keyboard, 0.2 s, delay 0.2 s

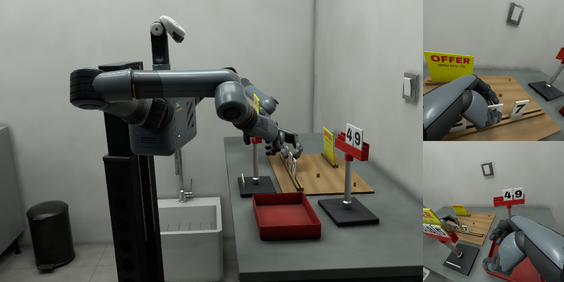R 118 298 1088, -13 70 70, 99 15 3, 40, tips 17 18 124, 26 75 125, 6 75 124, -15 75 121. L 280 455 1458, -1 67 -74, -100 0 1, 16, tips 17 -31 123, 25 -62 125, 6 -64 124, -14 -63 121. Base. Camera 1384, -1 26 97, 100 5 0

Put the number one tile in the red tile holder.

R> x1 L> x13 thumb 0 -2 0 index 0 2 0 middle 0 2 0 ring 0 3 0
